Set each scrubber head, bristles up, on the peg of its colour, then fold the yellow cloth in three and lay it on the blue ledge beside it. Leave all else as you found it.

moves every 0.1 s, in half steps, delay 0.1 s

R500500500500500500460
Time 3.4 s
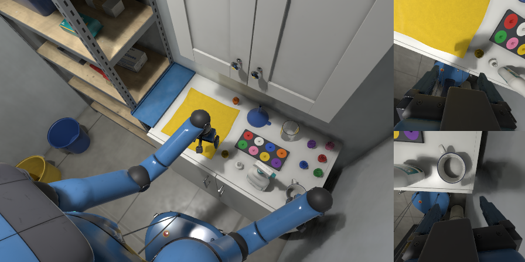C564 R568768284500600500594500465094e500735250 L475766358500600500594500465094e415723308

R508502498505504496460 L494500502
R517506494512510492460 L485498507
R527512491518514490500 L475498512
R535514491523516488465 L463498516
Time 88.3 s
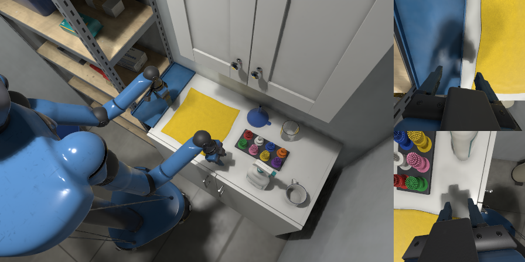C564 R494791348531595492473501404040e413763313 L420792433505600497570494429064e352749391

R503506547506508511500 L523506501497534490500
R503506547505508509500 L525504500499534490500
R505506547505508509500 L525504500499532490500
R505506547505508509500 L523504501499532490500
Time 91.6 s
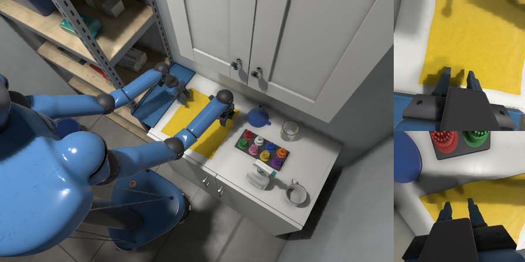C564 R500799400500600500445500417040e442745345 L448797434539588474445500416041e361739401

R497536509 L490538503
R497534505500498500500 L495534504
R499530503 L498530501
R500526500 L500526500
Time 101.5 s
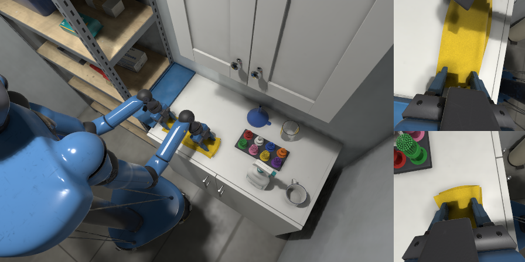C564 R478806370540588475447500415056e411763319 L427806403540588475447500415056e334760377

R499504498501500502490 L499502498501500502490
R501504497500500500490 L500504500500500500490
R502504499500500500490 L500504500
R502504499500500500490 L498504501501500502490
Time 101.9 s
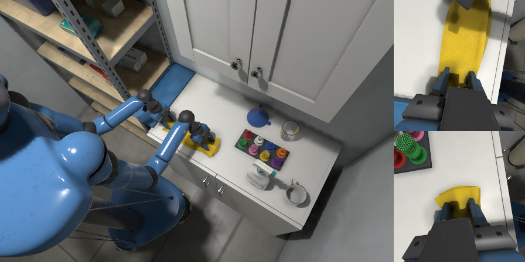C564 R478806370540588475447500415037e411763319 L427806403541588475447501415047e334760377

R502504499498500501490 L500504500501500502490
R502504499498500501490 L500504500500500500490
R500504500500500500490 L500504500500500500490
R500504500500500500490 L500502500499500503490
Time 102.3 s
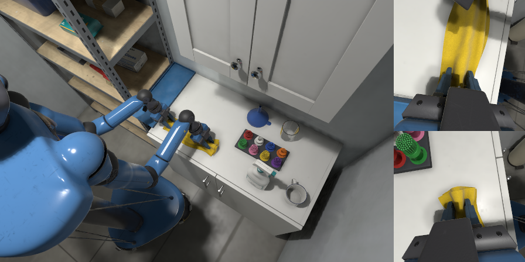C564 R478806370540588475447500415027e411763319 L427806403541588476447501415036e334760377

R502504499500500500490
L498504501500500500490
L498504501500500500490
L500504500501500502490
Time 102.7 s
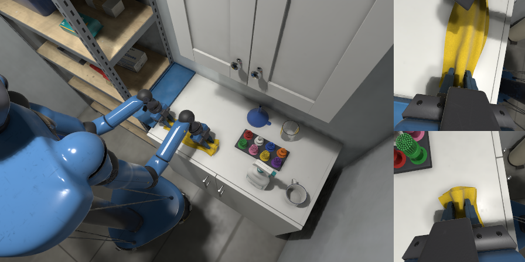C564 R478806370540588475447500415027e411763319 L426806403540588475447500415019e334760377

L500504500501500502490
R501504497500500500490 L500504500500500500490
R501504497500500500490 L500504500500500500490
R502504499500500500491
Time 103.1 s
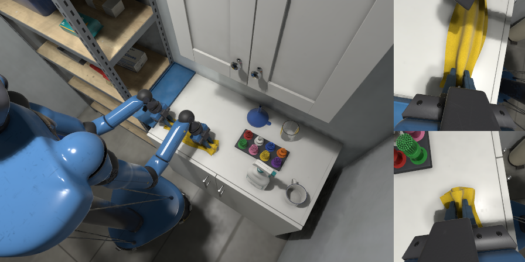C564 R478806370540588475447500415015e411763319 L427806403540588475447500415019e334760377

R502506499498500501493
R502506499498500501493 L498504501501500502492
R502506499500500500493 L498504501501500502493
L500504500501500502493
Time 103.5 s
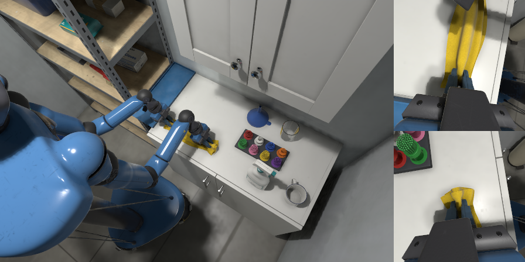C564 R478806371540588475447500415013e411763319 L427806403540588476447501415014e334760377

hold
hold
L498504501498500501500
hold
hold
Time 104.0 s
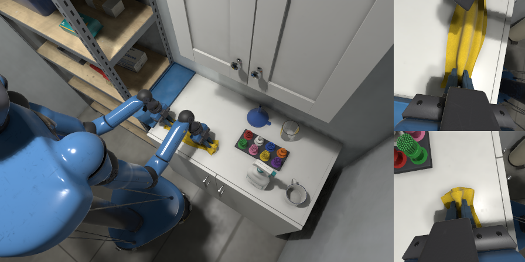C564 R478806371540588475447500415013e411763319 L427806403541588475447500415014e334760377

R501476497 L501474497
R501446502499500503500 L499444498501500504500
R497430524499490503500 L487430504501490502500
R491430549500480500500 L470430510500480500500
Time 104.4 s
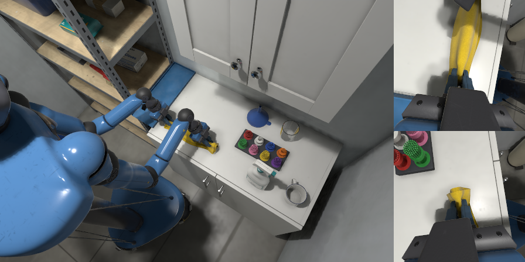C564 R478798371540589476448499414013e412763321 L426798403540589476448500414014e334760377

R482454569500472500500 L456454514500472500500
R478480581500466500500 L451482516498468501500
R477494585500464500500 L452496515498464501500
R476498588500464500500 L456498514500464500500
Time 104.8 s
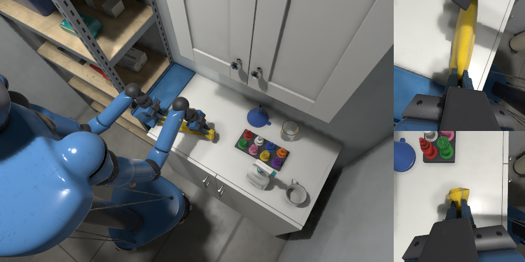C564 R475790387544588485468499405013e414761329 L417789406544588485468500405014e326763373

R474500588502464499500 L458500514500464500500
R470500588503464501500 L460500513500464500500
R465500587503464501500 L463500514501464502500
R463498588502462499500 L464498514503464501500
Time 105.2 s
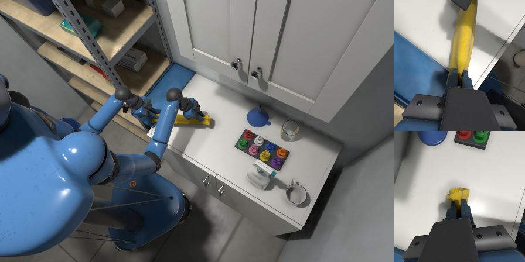C564 R469790407546589497495499400013e414758337 L408789409546589498495500400013e317764368

R461498588500462500500 L467498515502464499500
R461498586501464502500 L469500514500464500500
R458498585503464501500 L471500516500464500500
R454500586502464499500 L475498514500464500500
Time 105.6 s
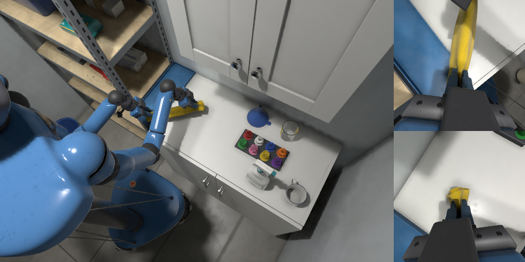C564 R460789426545589509522499402013e413754346 L400789413545589511522500403013e311764364

R452500585500464500500 L477498514500464500500
R449498584501462502500 L480498517500464500500
R447498582503462501500 L481500519500464500500
R445498583502464499500 L483500518502464499500
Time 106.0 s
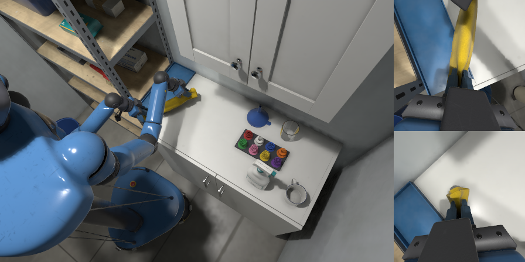C564 R449789445541589521547499412013e411749356 L396789416541589522548500412013e309764362

R444498581502464499500 L487498519503464501500
R442498580501462502500 L488498521501464502500
R439498577501462502500 L489498525500464500500
R440502574503464501500 L491504524500464500500
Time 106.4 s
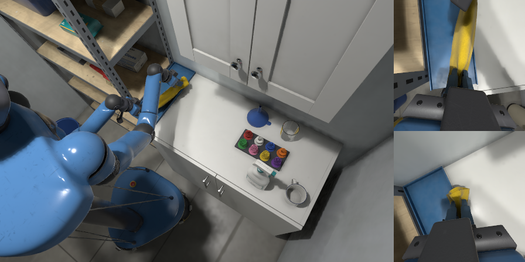C564 R436789463534589532569500428013e408741367 L393789421533588533570501428013e310764363

R446522562503470501500 L494524521500470500500
R457544548500476500500 L497544518500476500500
R475552527500486500500 L497550511500486500500
R492548507 L499546503
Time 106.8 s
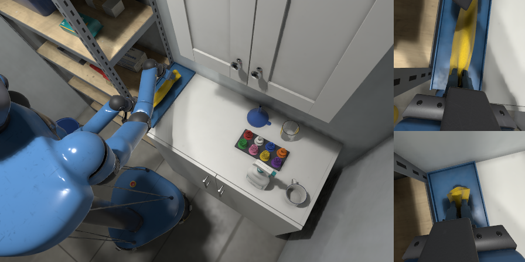C564 R426796476527589538582500443013e406732375 L392795426525589539583501444013e310764363

R501542497 L499542498
R501532497 L499534498
R501520497 L497520499
R501510497500498500500 L497508499
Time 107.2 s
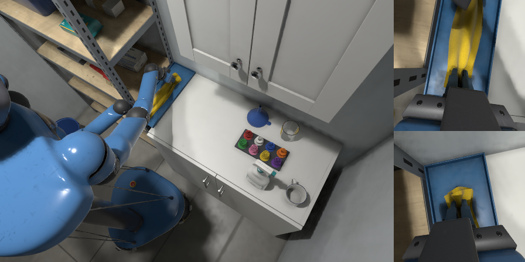C564 R425803476526588539583500444013e406730377 L392803426526588540583501444013e309764362

hold
hold
R501502502 L501500502500498500500
R501502502500500500500
